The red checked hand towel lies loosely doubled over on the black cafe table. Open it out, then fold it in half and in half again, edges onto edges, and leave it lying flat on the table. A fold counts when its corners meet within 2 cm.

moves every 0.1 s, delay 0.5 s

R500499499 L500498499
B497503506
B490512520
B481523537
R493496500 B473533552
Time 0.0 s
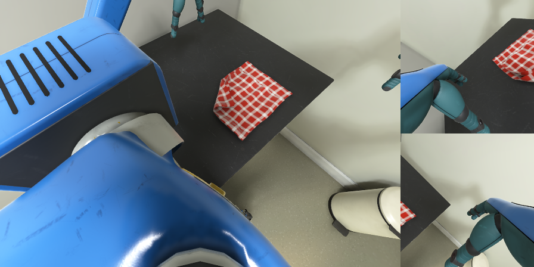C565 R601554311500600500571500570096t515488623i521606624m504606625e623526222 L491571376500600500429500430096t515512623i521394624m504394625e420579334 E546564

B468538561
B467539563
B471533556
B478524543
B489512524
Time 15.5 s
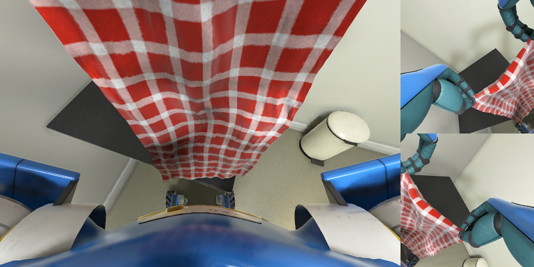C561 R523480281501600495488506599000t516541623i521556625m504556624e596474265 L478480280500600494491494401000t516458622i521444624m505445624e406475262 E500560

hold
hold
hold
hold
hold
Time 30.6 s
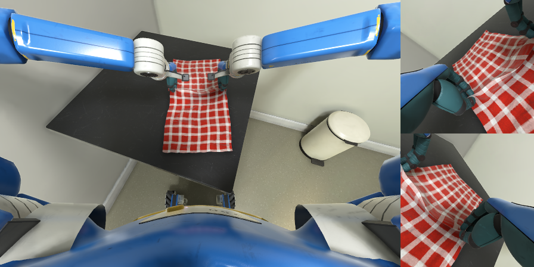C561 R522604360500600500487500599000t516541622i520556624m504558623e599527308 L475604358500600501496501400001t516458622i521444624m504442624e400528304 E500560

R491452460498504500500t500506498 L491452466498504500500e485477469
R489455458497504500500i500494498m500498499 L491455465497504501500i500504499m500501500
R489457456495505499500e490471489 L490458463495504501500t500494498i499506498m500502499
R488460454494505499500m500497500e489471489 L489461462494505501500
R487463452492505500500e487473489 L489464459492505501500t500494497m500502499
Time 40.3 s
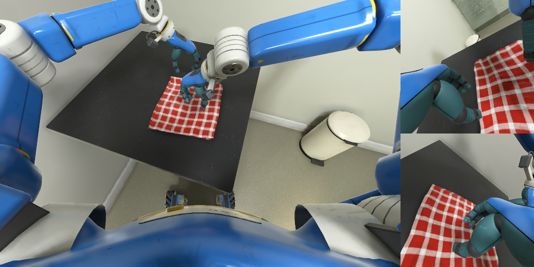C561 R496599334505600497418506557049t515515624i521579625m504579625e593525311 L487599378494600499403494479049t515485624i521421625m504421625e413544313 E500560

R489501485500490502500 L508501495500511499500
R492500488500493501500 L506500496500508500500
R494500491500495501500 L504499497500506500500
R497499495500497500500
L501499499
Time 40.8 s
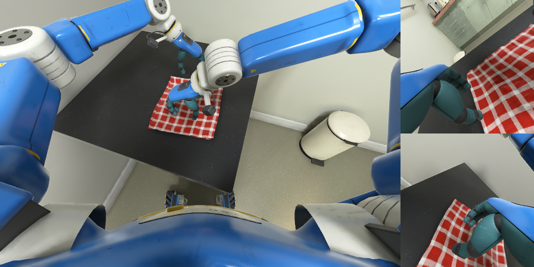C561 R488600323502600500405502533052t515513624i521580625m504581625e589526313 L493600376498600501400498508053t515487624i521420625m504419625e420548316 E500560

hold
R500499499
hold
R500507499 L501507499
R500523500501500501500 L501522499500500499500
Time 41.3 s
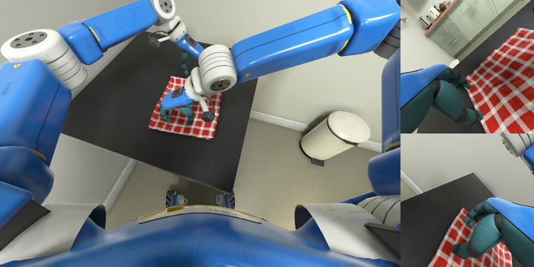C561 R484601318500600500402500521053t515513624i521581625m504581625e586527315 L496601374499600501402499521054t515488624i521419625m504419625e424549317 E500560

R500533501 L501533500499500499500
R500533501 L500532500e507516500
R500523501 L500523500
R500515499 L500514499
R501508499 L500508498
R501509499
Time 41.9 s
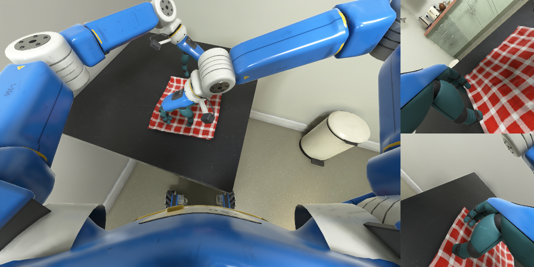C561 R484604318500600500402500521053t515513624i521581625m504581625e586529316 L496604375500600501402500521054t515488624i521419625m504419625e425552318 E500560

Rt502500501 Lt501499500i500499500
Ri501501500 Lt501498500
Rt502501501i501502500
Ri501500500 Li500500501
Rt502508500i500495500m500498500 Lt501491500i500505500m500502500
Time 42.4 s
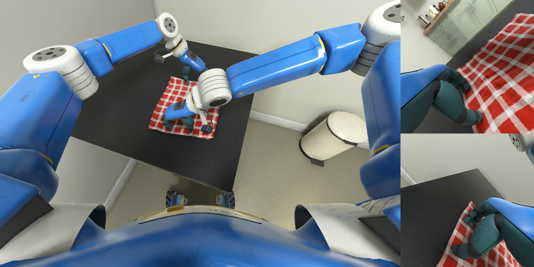C561 R483614319499600501402499521053t514512624i521580625m504581625e585537318 L496614376501600500402501521054t514489624i521420625m504419625e427557318 E500560

Rt502516498i500490499m500495499 Lt502483498i500511499m500505499
Rt503521497i500487499m500493499 Lt502477497i500514498m500508499
Rt503524496i500485498m500492499 Lt502477496i500515498m500509499
Rt502519496i500488498m500492499 Lt501487497m500507499
Rt501509498i500492499 Lt500496499m500505500
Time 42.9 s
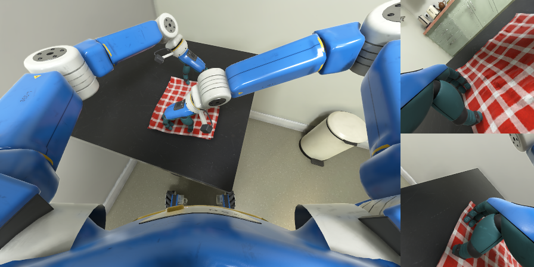C561 R483614320500600501402499521053t514512624i521580625m504580625e585537318 L496614376501600501402501521054t514489624i521420625m504419625e427557318 E500560

Rt500499501i500499501m500498501 L497506500t500504502i500500501m500501501
R503506500t499488503i500507502m500504501 Lt499512503i500494501m500497501
Rt499483504i500511503m500506502 Lt499515503i500490502m500495502
Rt499482504i500512503m500507502 Lt499515503i500489502m500495502
Rt499483503i500512502m500506502 Lt499515502i500489502m500495502
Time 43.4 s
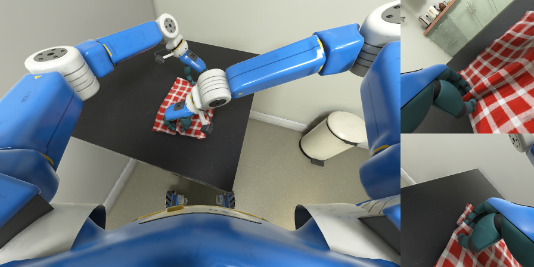C561 R483614319499600501402498521016t516536621i521565623m504570623e585537318 L497614375501600500402501521016t516464621i521435623m504430623e427557318 E500560

Rt500484502i501511501 Lt500513501i500491501m500495501
Rt500485501i501509501m500503501 Lt500511501i500493501
Rt500487501i501507501 Lt500509501m500496501
Rt500489501 Li501496501
Rt500498501i500499500m500498500 Lt501502500i500498500m500499500
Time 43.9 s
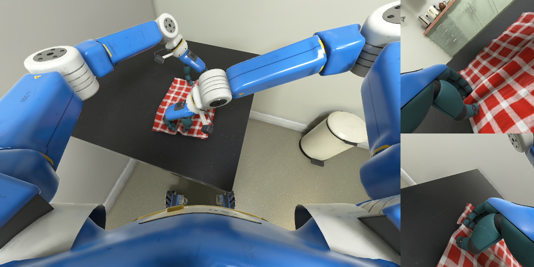C561 R483614319499600501402498521029t515527623i521569625m504574625e585538318 L496614376501600500402501521032t515475624i521429625m504428625e427557318 E500560

Rt501512499i500493499m500496499 Lt502486498i500508499m500504499
Rt502526494i499484497m500491497 Lt503472494i499517497m500509498
Rt504538488i499477494m500488496 Lt504462489i499524494m500512497
Rt504533489i499480495m500489497 Lt503470489i500521494m500511497
Rt502517494m500492499 Lt501485495i500512497m500508499
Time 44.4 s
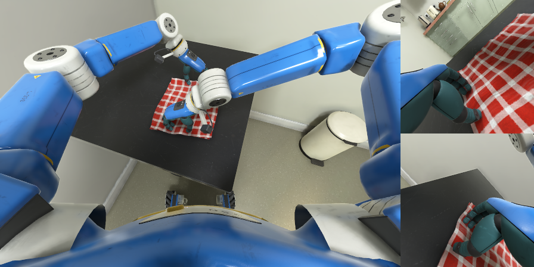C561 R483614319499600501402499521046t514516624i521577626m504576626e585537318 L496614376501600500402501521047t514485625i521423626m504424625e427557318 E500560

Rt501504500i500494500 Lt500498501i500506500m500503501
Rt500502501i500496500m500497501 Lt499501502i500504500
Rt500500501 Lt499501502i500504500m500502501
Rt500498502i500498500 Lt499503502i500502500m500501501
Lm500501501
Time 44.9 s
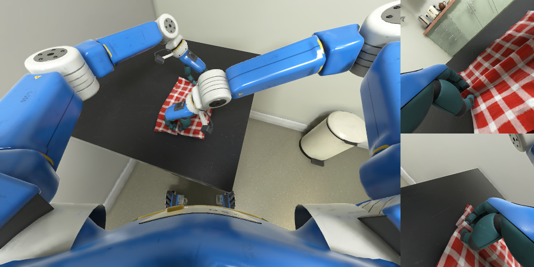C561 R483615319499600501402499521003t516544618i521560622m504564622e585538318 L497615375501600500402501521002t518455617i521440622m504436622e427557318 E500560

hold
Rt501503500i500497500m500497500 Lt499500500i500502500m500502500
Rt502511496i500491498m500494499 Lt500492498i500507498m500504499
Rt503519491i500486495m501492497 Lt501485494i500512496m501507498
Rt503522490i499484494m501491497 Lt502479490i499516494m501508497
Rt503522489i499484494m501492497 Lt502478489i499517493m501508497
Rt503522489i499483494m500492497 Lm500508497
Rt503523488i500482493m500491496 Lt502478489i499518493m500508497
Lt502477489m500509497
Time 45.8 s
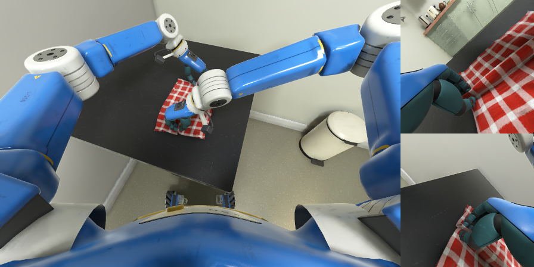C561 R483614319498600501402498521003t516542621i521559623m504561624e585538318 L497614375501600500402501521003t517459621i521442623m504440624e427557318 E500560

Rt503524488m500491496
Ri499482492 Lt503476488i501519492
Lm501509496
Ri498481492m501491496 Li503520492
Lt504475488
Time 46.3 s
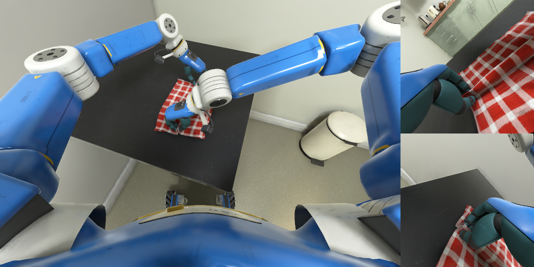C561 R483614319498600501402498521001t516542621i521558624m504558624e585538318 L496614375501600500402501521000t516457621i519442624m504442624e427557318 E500560

hold
Rm500491496
Lm501509496
Lt504474487
R501503502500500500500t505525488 L498503501500500502500i503520491
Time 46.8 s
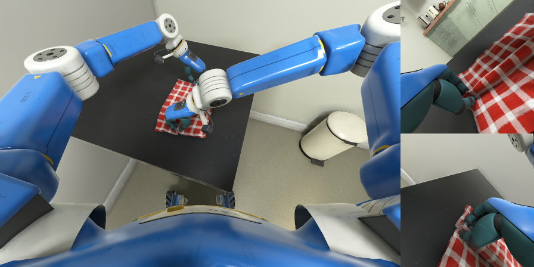C561 R483614319499600501402498521001t515542621i520558624m504557624e585538318 L496614375501600500402501521000t515458621i516443624m504444623e427557318 E500560

R500496502500500502500 L497495502500500503500m500509496
R498485502501500505500 L495485502501500505500i502521491
R495473501502500508500m501491496 L493473501501500507500
R493464500503500511500i503480492 L491464500502500509500t500473486m500509496
R491462500503500514500t505525487 L490461500503500512500i500522490e503467503
R488465501504500517500 L488464501504500515500
R486470502504500519500m501491496 L486468502504500517500
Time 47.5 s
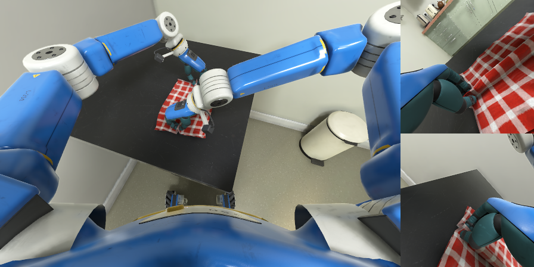C561 R483613319497600501402497521000t514543621i516559624m504557624e586537317 L496613375499600500402499521000t519458622i523443624m505445624e427556317 E500560

R484475503504500519500t505526487i504479491 L484474503504500517500
R482480503504500519500 L482480503504500518500t500473486
R481485504504500518500m500490495 L481484503504500518500
R480489504504500517500 L480488503504500518500
R481492504504500515500 L481491504504500517500i497523490m501505498
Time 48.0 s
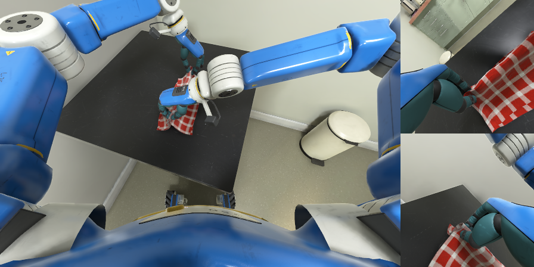C561 R478597320476597506405475520000t514543622i516559624m504556624e593536313 L490597376480598504404480520000t519457622i522443625m504449623e427543318 E500560

R482495503503500513500 L483495503503500516500
R484497502503500511500 L485497502503500513500t500473486
R486498502502500509500 L487498502502500511500t500472485i497523489m500505497
R489498501502500507500 L489498501502500509500t500471485
R491499501501501505500 L491499501501500507500i497524489
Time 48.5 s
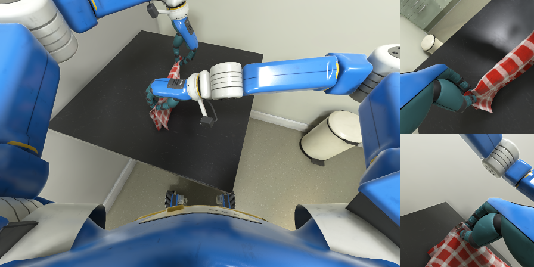C561 R468588322449585511417447517000t514543622i516559625m503556624e596552312 L480589378453588510414452518000t520457622i522443625m504450622e430532318 E500560

R495499500501501504500 L494499500501500504500
R497499499 L497499500501500502500
Lm501506497
Lt501471484
hold
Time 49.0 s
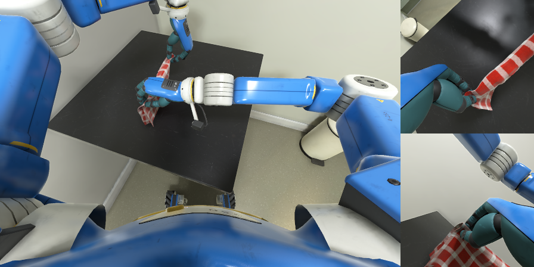C561 R461587323436576514426435515000t514543622i516559625m503556624e592568310 L473587380437576513425436516000t519457623i521443626m504451622e434529318 E500560

hold
hold
hold
hold
hold
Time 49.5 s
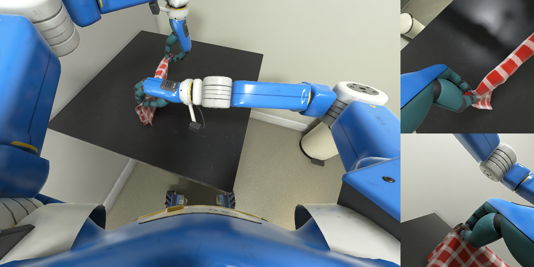C561 R460587324434574515428433516000t514543622i516559625m503556624e591572309 L472587380435575514427433515000t519457623i521443626m504451622e434529319 E500560

hold
hold
R501499499 L502499498
R508501497500500501500 L508501497e507498501
R516504495501500503500 L516503495
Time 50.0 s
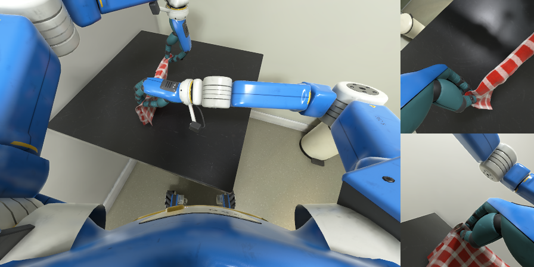C561 R460587324434574515428433516000t514543622i516559625m503556624e591572309 L472587380435575514427433515000t519457623i521443626m504451623e434529319 E500560

R526506493501500505500e526514477 L526505493
R534509492502500506500e532514472 L533507491
R541510490501499505500e538507468 L540508490500500498500
R544512489501499504500e541499466 L543510489499500496500
R545513489501500503500e540490467 L545511489499500494500
R545515489 L544514489499501493500
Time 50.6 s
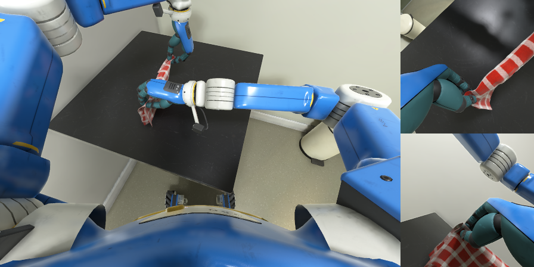C561 R463588323433573515429432516000t514543622i516559625m503556624e595573307 L475589379435575514427433516000t519457623i521443626m504451623e436529319 E500560

R543519489499500498500 L543517489498501492500
R540521490498500494500 L540520490498500490500
R535523491498500490500 L535523490498500489500
R530522492497500488500 L529523492498500489500
R523519494497500488500 L523519493498500490500
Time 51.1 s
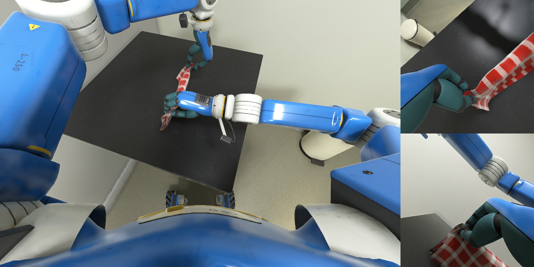C561 R481594319428567516434426514000t514543622i516559625m503556624e612576292 L493594376438577513424437516000t519457623i521443626m504451623e447532320 E500560

R517515495497500489500t505526487 L518515495498500492500
R512510497498500490500 L513510496499500494500
R508507497499499492500t505525488m502490496 L509507497499500496500m500506497
R504503498t504523489i504480492m502491496 L504503498500500497500t500478490i499519492m500503499e502502500
R501501498499500498500t504521490i504481493m501491496 Lt497494498i499508497m500496501e501499500
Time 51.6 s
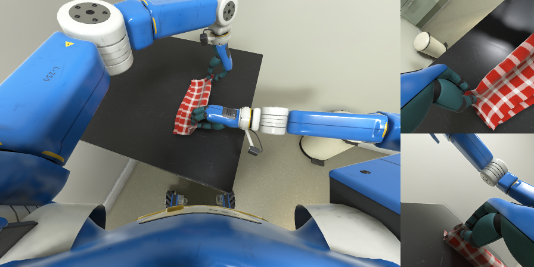C561 R500604315435575515427433516000t514543622i516559625m503556624e624563282 L512604371450586511416449518000t519457623i521443626m504451623e455541321 E500560

R500499499t502515494i502484495m500493497 Lt496506501i499500499m500492502
R500498499t499501499i499495498m500500499 Lt495510501i497497499m500489502
R500498499t498491502i500501500m500504501 L500497499t496513501i498496499m500488502
R501497499t499488502i501504500m500507501 L500497499500500499500t497511501i499494500m500490502
R501496499t499485502i501508500m500509500 L501496498500500498500t500507500i500494500m500494500
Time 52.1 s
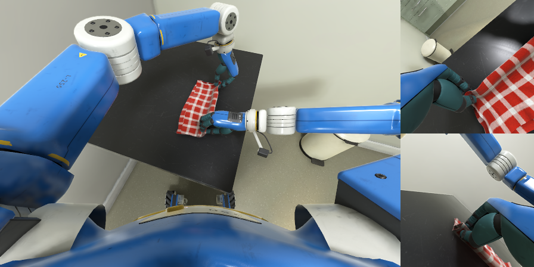C561 R507610314446583512418445517000t515543622i517559625m504557625e625553283 L519610370459591508411458519000t519457623i522443626m504451623e457545320 E500560

R502496498500500499500t500491501i500506500m500506500 L501495498499500497500t500505500i500494500m500495500
R502495498500500498500t500493500i500506500m500506500 L502494498499500497500t501504500i500495500
R504493498500500498500t500496500i500505500m500504500 L503492498499500495500t500505500i500494500m500495500
R506489498500500497500t500495500i500506500m500506500 L505489498499500492500t500505500i500495500m500495500
R507486497499500496500t500496500 L506485498498500489500t500505500i500495500m500495500
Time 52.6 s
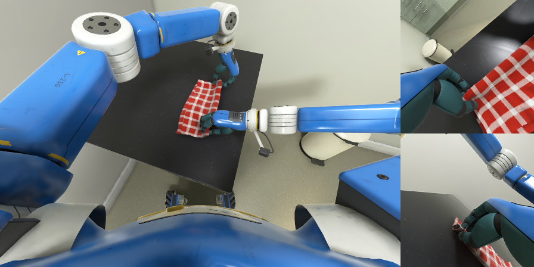C561 R507609314446584512418445518008t515536624i521559625m504559625e625552283 L519609370459591509411458519015t515469624i521439625m504437625e457544320 E500560

R507481497499500494500t500494500i500506500m500506500 L506481497497500487500t500506500i500495500m500495500
R506477498499500493500 L504477497497500486500t500506500i500495500m500495500
R502474498498500493500t500493500i500506500m500506500 L501474498497500487500t500506500i500494500m500495500
R498472499498499493500 L497472500497500488500t500505500i500495500m500495500
R497472500498500493500t500494500i500506500m500506500 L495472500497500490500t501505500i500495500m500495500
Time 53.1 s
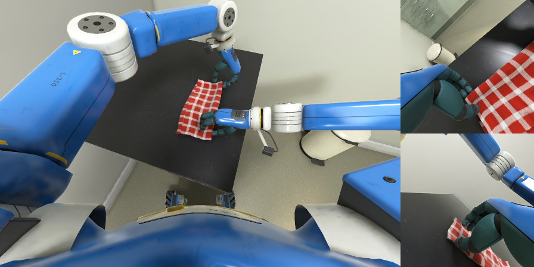C561 R509607313449585512417447518029t515525624i521569625m504569625e626546282 L521607369466594507408465520030t515476624i521431625m504430625e455544321 E500560

R496473500499500494500 L495474500498500491500t501505500i500495500m500495500
R495477499499500495500t500496500i500504500m500504500 L496478499498500492500e489495500
R496481499499500496500t500496500i500503500m500503500 L496481499499500493500t500503500i500497500m500497500
R497485500500500496500t500497500 L497486500499500495500
R498489500500500497500 L497490500499500497500
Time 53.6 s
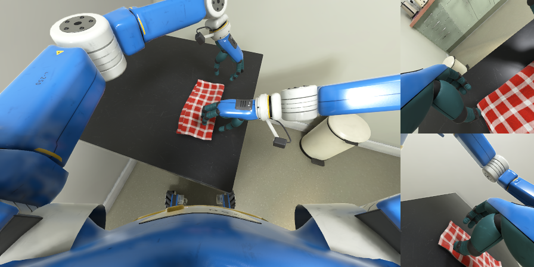C561 R512597312457590509412456519044t515517624i521576625m504577625e623526283 L524596369486599503403486521046t515483624i521423625m504423625e447544321 E500560

L499493499
L499496499500500499500
hold
hold
hold
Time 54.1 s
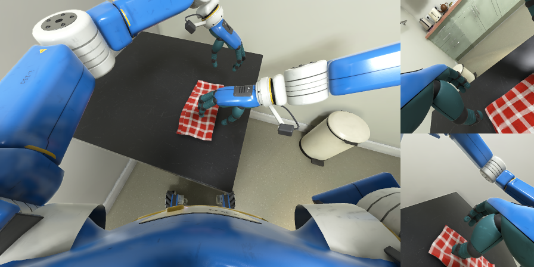C561 R511588313465593508409464520056t515511624i521582625m504582625e616508283 L523588369499600500402499521056t515489624i521418625m504417625e442543321 E500560

R499498499
hold
L498499498
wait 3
R496501500500500499500t500502500i500499500
R492502501500500498500t500501500
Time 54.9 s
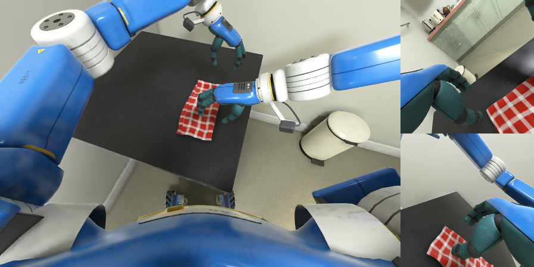C561 R511586313466594508408465520057t515511624i521582625m504583625e615505283 L523586369501600500402501521057t515489624i521417625m504417625e441543321 E500560

R488504502499500496500t501508500i500495500m500497500
R486506503499500495500t500505500m500495500
R482507503499500494500t500505500i500495500m500495500
R479509503499500494500t500503500i500498500m500499500
R478509504498500493500t501514498i500491499m500496499e471498526 L499498499
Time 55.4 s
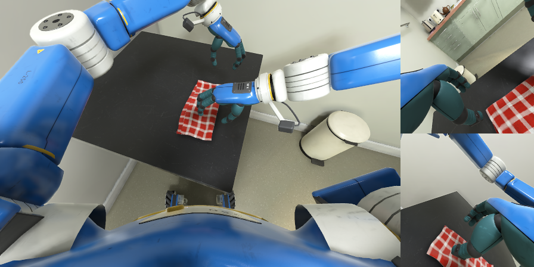C561 R510587313467594508408466520056t515511624i521582625m504583625e614505283 L523586369500600500402500521057t515489624i521417625m504417625e441543321 E500560

R477510504498500493500t500504500i500495500m500495500e468497525
R477511504499500492500t500503500i500496500
R476511504499500492500t499501501i500497501m500491501
R477511505499500492500i500496500m500495500
R478512504498500492500t500504500i500496500m500495500
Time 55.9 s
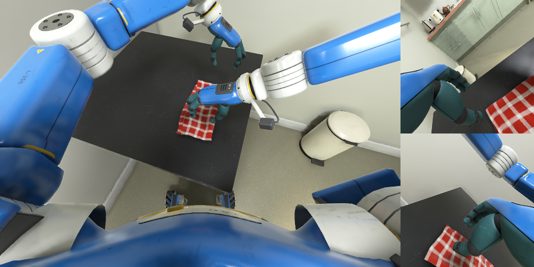C561 R503591315475597506406474520045t515518625i521577625m504578625e606504292 L523586369500600500402500521057t515489624i521417625m504417625e441543321 E500560

R480514503498500492500t500505500i500495500m500495500
R483515503498500492500t501508498i500495499m500496499
R485516503499500492500t502518495i499488497m500493498
R487516502499500493500t500503499i500498499m500498499
R490514501499500494500t500507498i500495499m500497499
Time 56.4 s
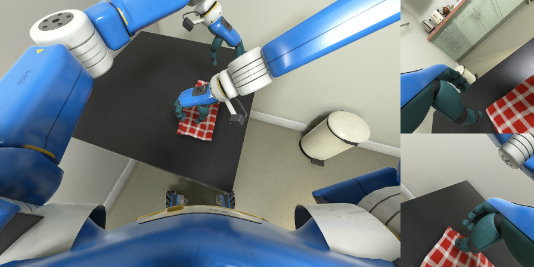C561 R493597317488599503403488521029t515525625i521569625m504569626e588501303 L523586369500600500402501521057t515489624i521417625m504417625e441543321 E500560

R493511500499500495500t499494503i501502502m500499501
R496506500t500504499i500497500m500498500
Rt499495502i500502501m500500501
hold
hold
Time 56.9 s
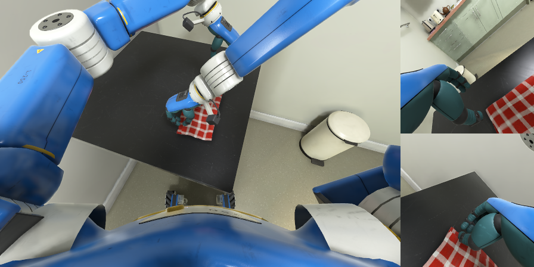C561 R486605318501600500402501521009t516537622i521560624m504563624e568497307 L523586369501600500402501521057t515489624i521417625m504417625e441543321 E500560

R500505498500498497500t500494501i500505501m500504501
R499510498499497495500t500495500i500505500m500505500
R499514499499497495500i500504500m500504500
R500513500i500502500
R501511500t500499500
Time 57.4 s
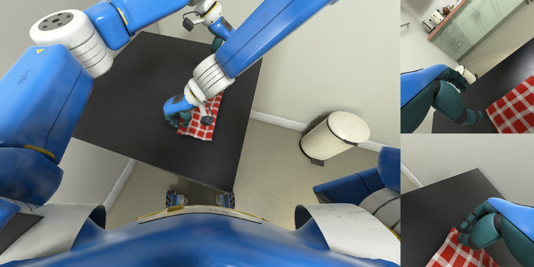C561 R485607319504600499402504521013t515533624i521561625m504562625e561496308 L523586369501600500402501521057t515489624i521417625m504417625e441543321 E500560

R502508499
R501504499
hold
R500503499t501508498i500496499m500497499
Rt502517495i500490497m500495498
